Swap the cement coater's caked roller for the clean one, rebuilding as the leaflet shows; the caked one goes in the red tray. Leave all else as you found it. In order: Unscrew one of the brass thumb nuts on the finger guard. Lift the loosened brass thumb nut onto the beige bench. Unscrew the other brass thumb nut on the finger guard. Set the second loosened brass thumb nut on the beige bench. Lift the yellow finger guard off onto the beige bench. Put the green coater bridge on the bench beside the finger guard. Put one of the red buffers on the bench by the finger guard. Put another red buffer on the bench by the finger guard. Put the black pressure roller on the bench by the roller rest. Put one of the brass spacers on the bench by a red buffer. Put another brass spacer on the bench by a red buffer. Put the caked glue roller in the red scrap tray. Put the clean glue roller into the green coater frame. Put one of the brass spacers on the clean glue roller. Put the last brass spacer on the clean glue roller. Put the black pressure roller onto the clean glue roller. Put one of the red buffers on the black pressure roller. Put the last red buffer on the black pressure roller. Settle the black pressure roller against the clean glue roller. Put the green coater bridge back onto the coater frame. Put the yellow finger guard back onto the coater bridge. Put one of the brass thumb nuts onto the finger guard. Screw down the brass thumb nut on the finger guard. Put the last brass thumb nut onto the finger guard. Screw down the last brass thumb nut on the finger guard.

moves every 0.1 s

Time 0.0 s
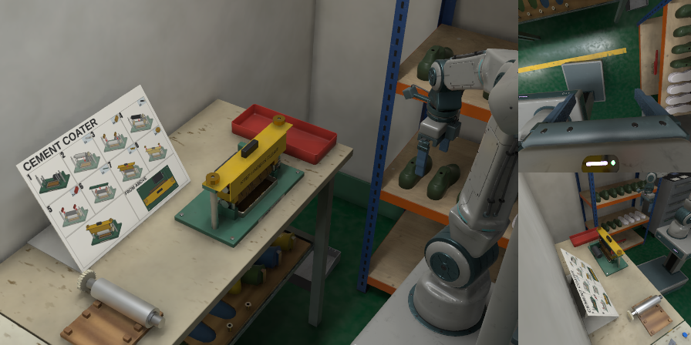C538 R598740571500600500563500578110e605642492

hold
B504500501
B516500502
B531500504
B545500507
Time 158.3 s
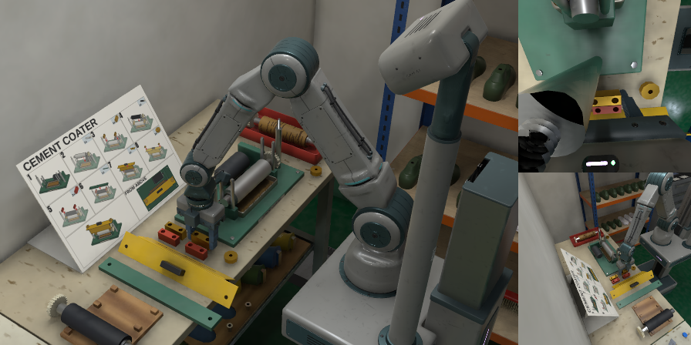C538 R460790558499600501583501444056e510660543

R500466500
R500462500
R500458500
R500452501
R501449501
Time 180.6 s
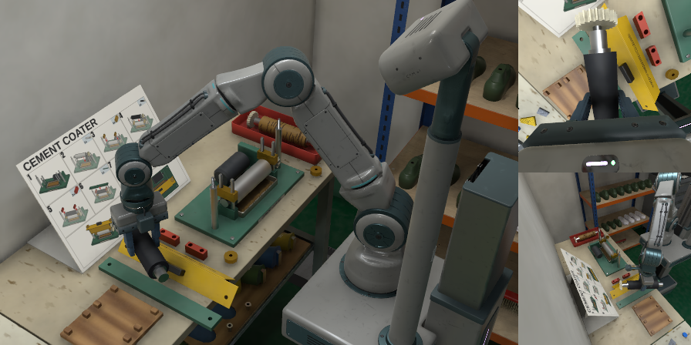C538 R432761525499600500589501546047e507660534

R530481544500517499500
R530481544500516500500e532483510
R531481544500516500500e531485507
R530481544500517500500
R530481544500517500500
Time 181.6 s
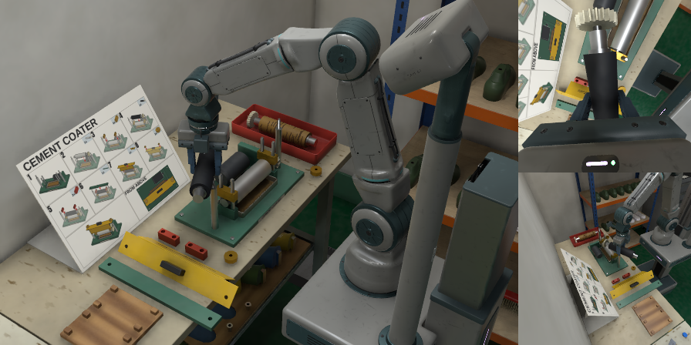C538 R465744571500600500599500486047e536647536

R530486544500518499500
R530487545500517500500
R531490545500517500500
R531494545501517500500
R528501542501516500500
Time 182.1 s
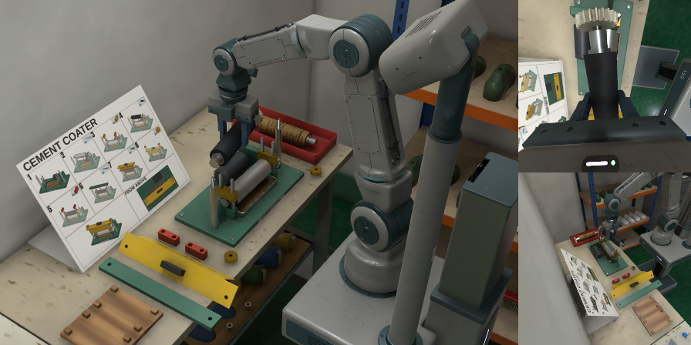C538 R480740592500600500591500458047e542646538

R525509537500514500500
R518519526500510500500
R511526515500506500500
R504525505
R501520501
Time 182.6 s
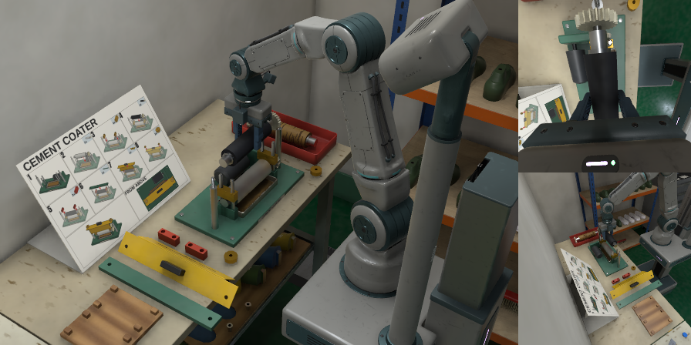C538 R489751604500600500583500444047e539648545

R500511500
hold
hold
hold
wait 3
R501506499
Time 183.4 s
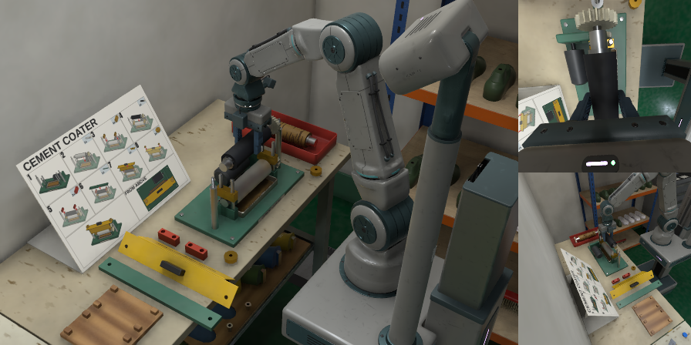C538 R489753604500600500583500444047e538649547

R501515499500501499500
R501520499500501499500
R501521500e495505511
R501522499
R501524499
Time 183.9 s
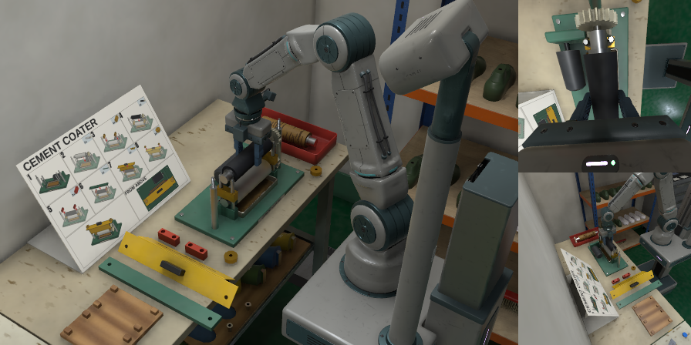C538 R489764603501600500583499444047e535651551

R500519499
R500512500
R501506500
hold
hold
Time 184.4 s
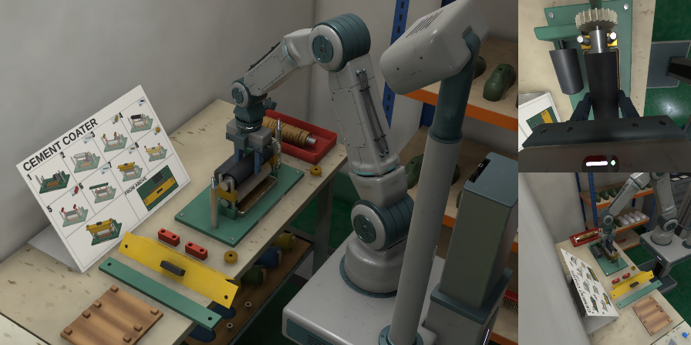C538 R489769603499600498583500444047e534653554

R501500501
R501498501
R501501501
R501504501
hold
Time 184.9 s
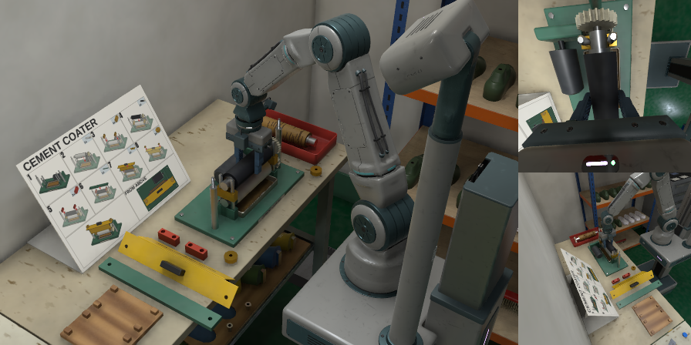C538 R489769603499600498583500444047e534653554

R501504501
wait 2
R501500501
R501498502
R502500502
R502504502
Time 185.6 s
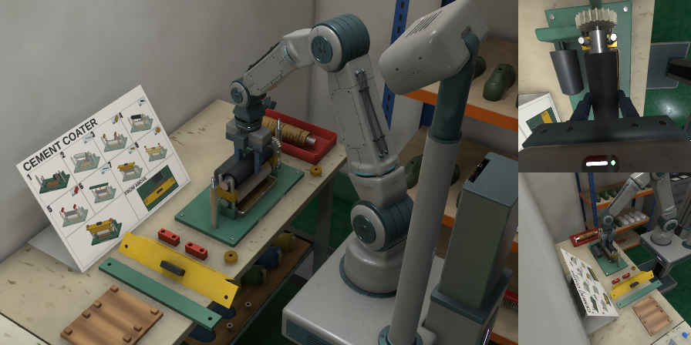C538 R489769604500600499583499444047e534653554

R500504500501500500500
hold
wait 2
R500503500500500500514
hold
R500502500
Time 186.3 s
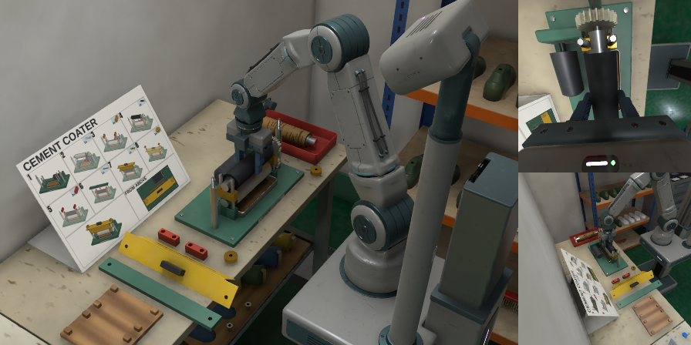C538 R490770604500600500583500444047e533653554

R500500500
R500490500
R500479499
R498472496
R495473491
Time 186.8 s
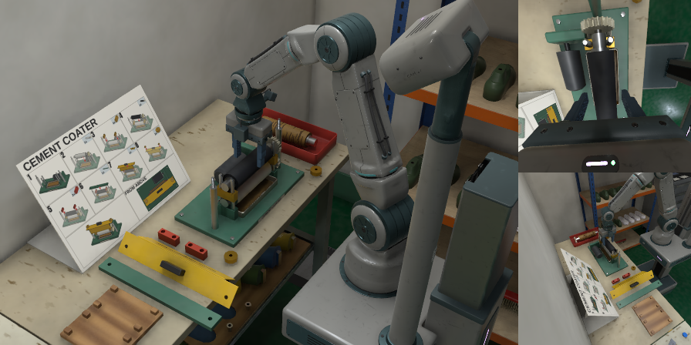C538 R489761603500600500583500444061e536651550

R488478480
R481485468
R476493460
R474498457500500500506
R474501455
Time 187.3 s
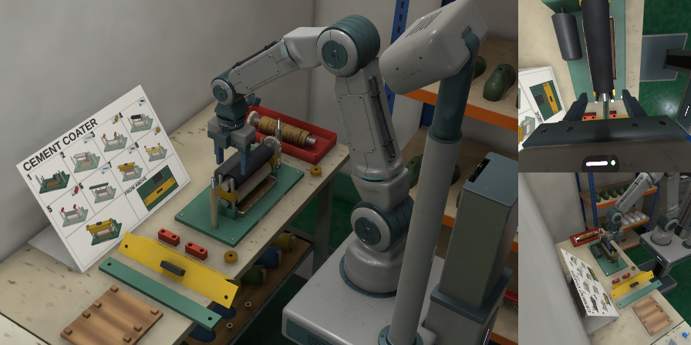C538 R477756585500600500583500444067e536648542

R473502455
R473503455
R473505455
R474510456
R475516459
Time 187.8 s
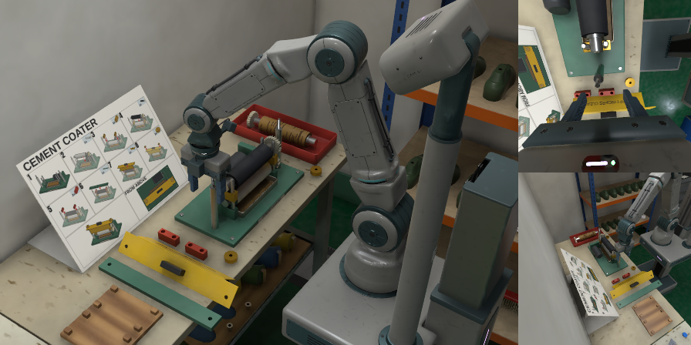C538 R463759561500600500583500444067e531648536

R479525465e477509502
R483533473e474512505
R490540484e473514507
R495541492e474515508
R499533498
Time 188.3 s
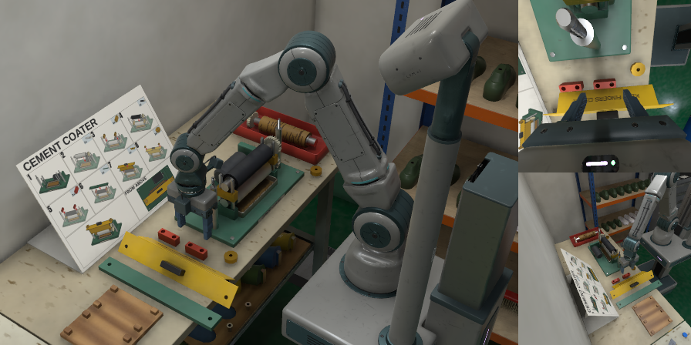C538 R456778551500600500583500444067e517655539

R501523500
R501512500
hold
hold
hold
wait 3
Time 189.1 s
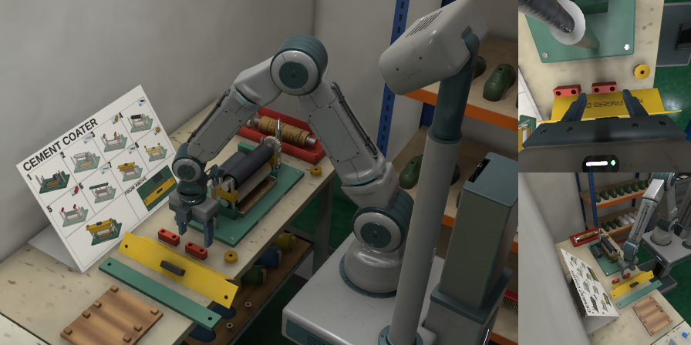C538 R456783552500600500583500444067e513657540

R499508500
R499517500
R500523501
R500523501
R501520500
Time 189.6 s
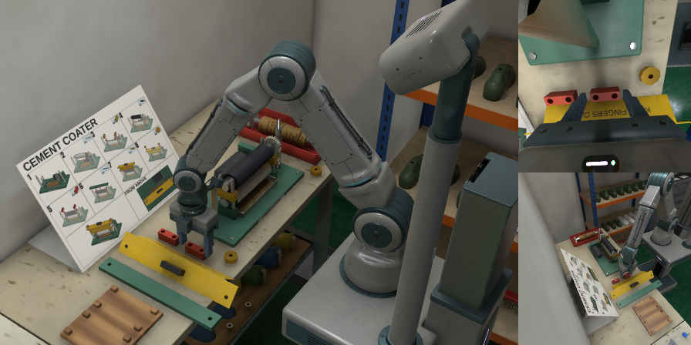C538 R456791552500600500583500444067e508661542

R500514500
R500507500
hold
hold
R500500500500500500484
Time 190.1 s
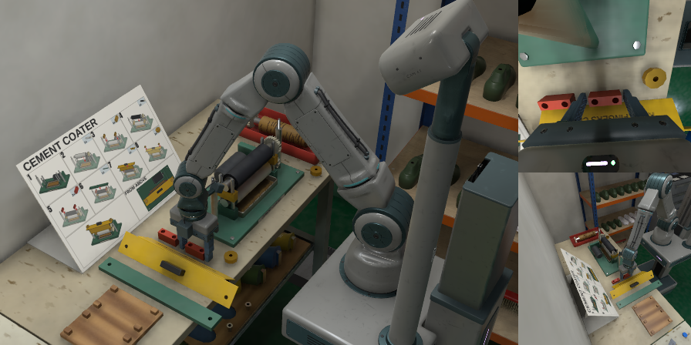C538 R456795552500600500583500444067e505663542

hold
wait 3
R500499500500500500495
hold
hold
hold
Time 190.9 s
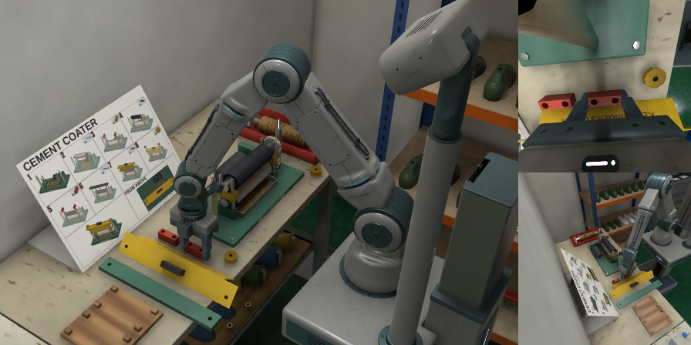C538 R456795552500600500583500444055e505663542

R500486500
R500470500
R501455500
R501448500
R500444501
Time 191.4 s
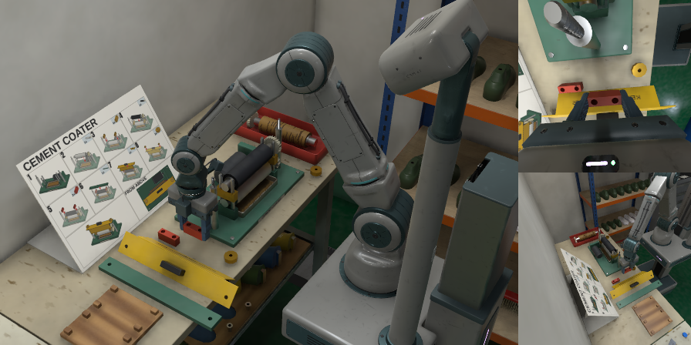C538 R456775552499600500583501444055e516655538

R501443502
R504446508
R509451517
R516462529
R522472539
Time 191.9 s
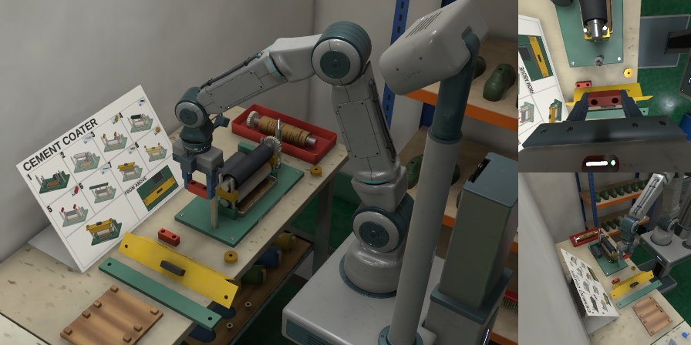C538 R460751558499600500583501444055e532647533

R526484545
R527493547
R524505543
R520514535
R512520522
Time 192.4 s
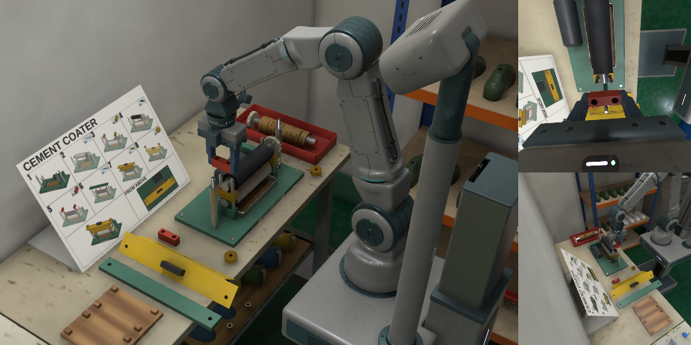C538 R474751582500600500583500444055e537647537

R506519511e495504512
R502512504
R501504501
hold
hold
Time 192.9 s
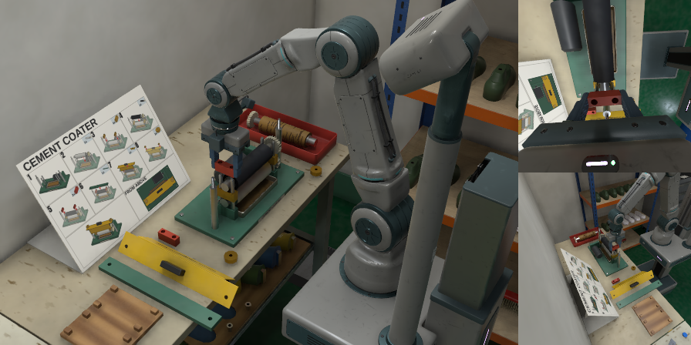C538 R475755583500600500583500444055e536648541

hold
R500500500
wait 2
R500506500
R500512500
R500515500
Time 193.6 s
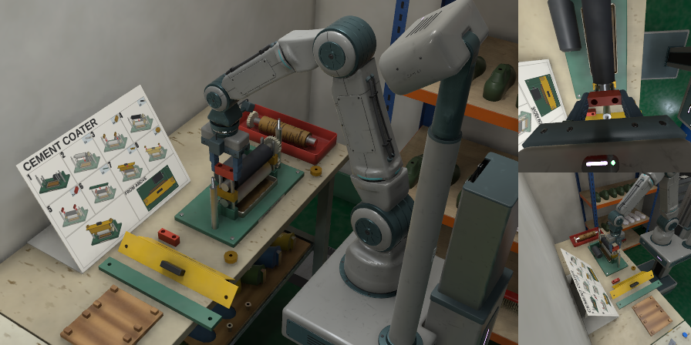C538 R475758583500600500583500444055e535648541

R500514500
R501514500
R500513500
R500508500
hold
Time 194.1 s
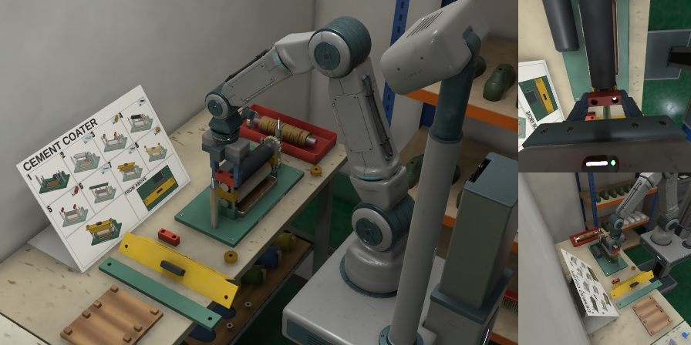C538 R475763583499600500583501444055e532649543

R500506500500500499500
hold
hold
R500502500
R500500499
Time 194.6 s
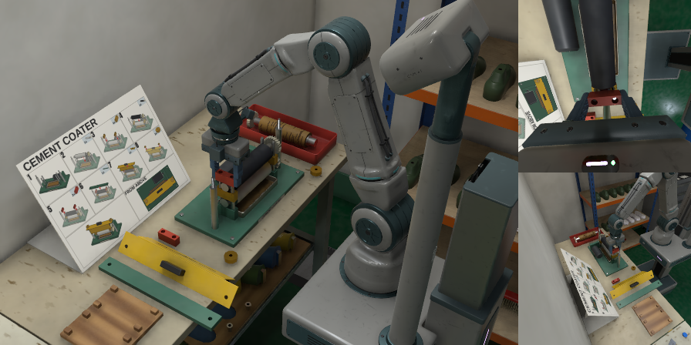C538 R475763583500600500583500444055e532650543

R500502500
R500505499
R500506500
hold
hold
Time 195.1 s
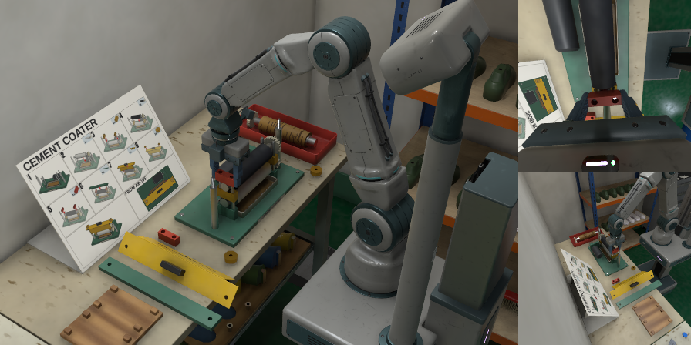C538 R475763583500600500583500444055e532650543

hold
R500502499
R500500499
R499502499
R499505499
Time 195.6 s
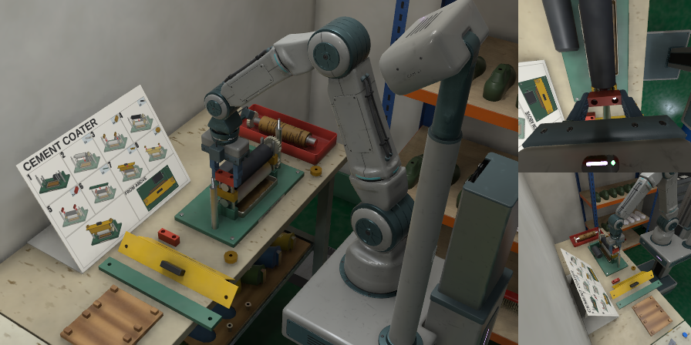C538 R475763583500600500583500444055e532650543

hold
hold
hold
R500505499500500500513
hold
R499503500
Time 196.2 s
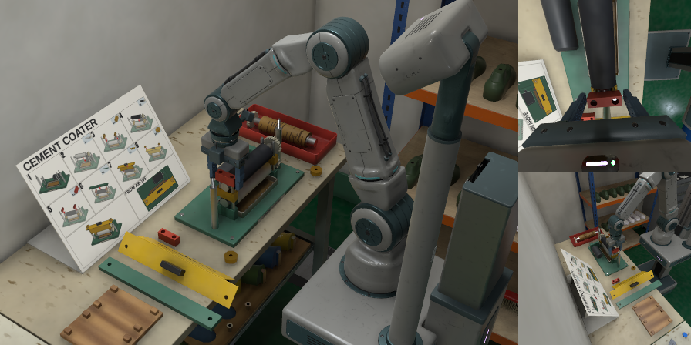C538 R475764583500600500583500444068e532650544

R500496500
R500487500
R499477500
R497471498
R492470496
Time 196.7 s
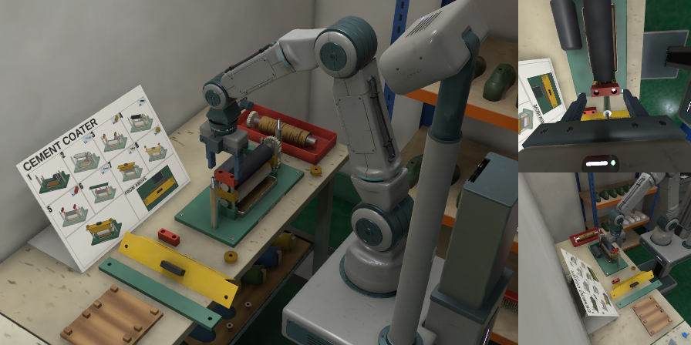C538 R474754582500600500583500444068e535648540

R479475489
R467481482
R459490477
R455497476
R454505475
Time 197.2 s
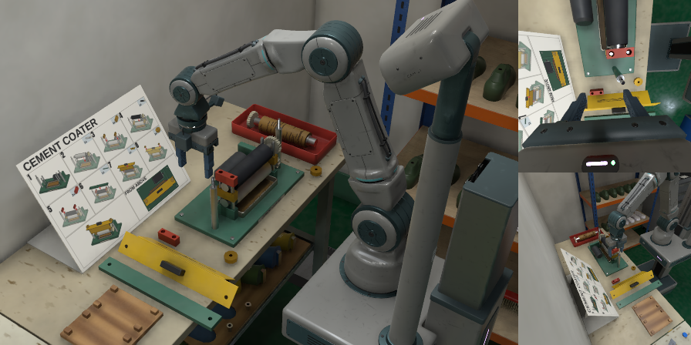C538 R455748572500600500583500444068e529650539

R456511475
R463521479
R471532485
R482542491e475517510
R491548495500500501500
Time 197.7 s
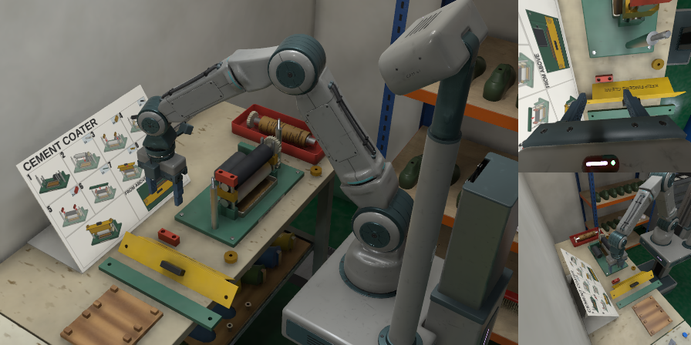C538 R439761564501600501583500444068e513658542

R498549498
R499546499
R500535500
R501524501
R501512501
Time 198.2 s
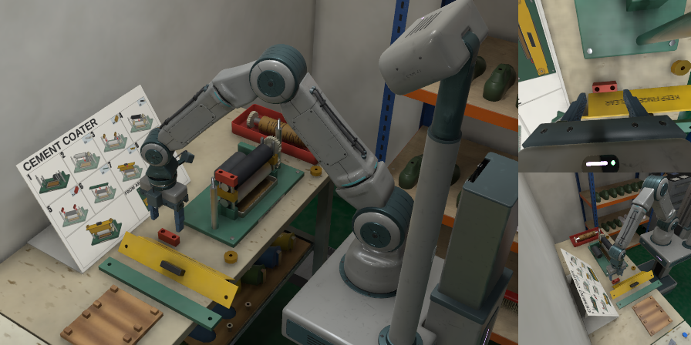C538 R439781564500600501583500444068e504666546

hold
hold
hold
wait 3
R500508499
R500517499500499500500
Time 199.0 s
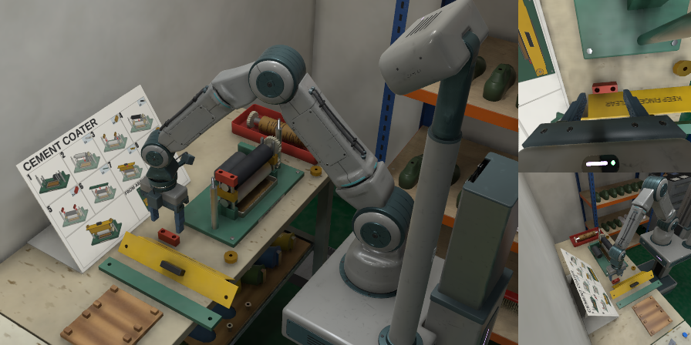C538 R439783564500600501583501444068e503666546

R500523500
R500524500
R500520500
R500514500
R500506500
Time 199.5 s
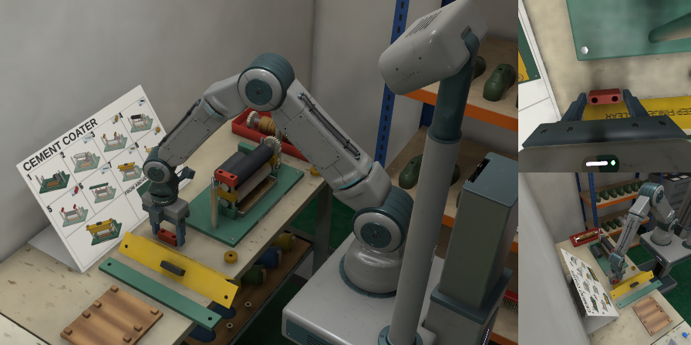C538 R439794564500600501583500445068e498672548

hold
R500500500
R500500500500500500483
hold
hold
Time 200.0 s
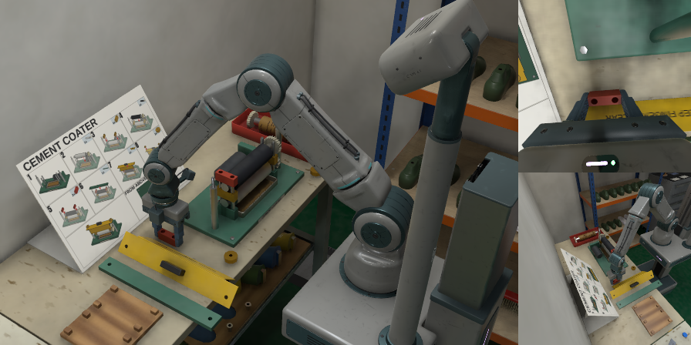C538 R439795564500600501583500445055e497672548

hold
hold
R500500500499500500495
hold
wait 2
R500487500
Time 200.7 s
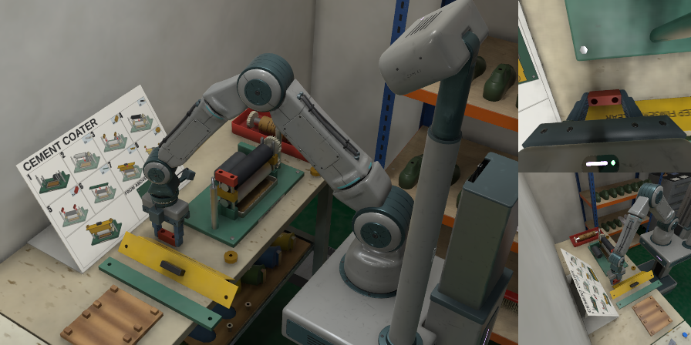C538 R439795564500600500583500445055e498672548

R500472500
R500458500
R501451501501500500500
R501447501e525478493
R502448502500500500500
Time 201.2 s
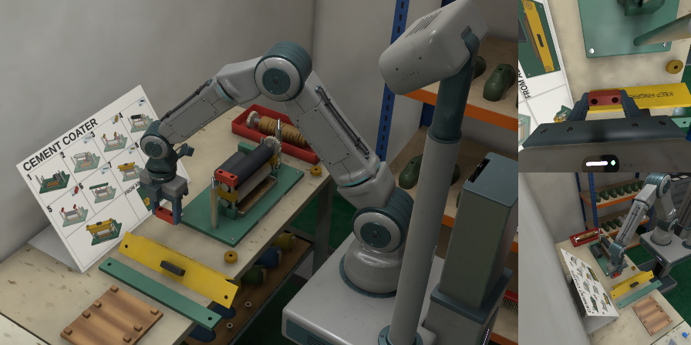C538 R439773564499600501583501445055e508662544

R508454509
R516461515
R526469524
R533477532
R536485536
